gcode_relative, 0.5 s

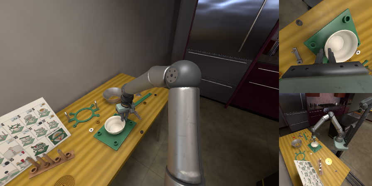R 533 90 82, -5 19 -98, -26 95 19, 16. Base. Camera 15 127 703, 75 -21 -62, -26 -96 0

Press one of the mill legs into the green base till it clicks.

G91 G1 X-26.5 Y69.9 Z24.8 A-2.2 B-0.5 C-0.9 S17.7
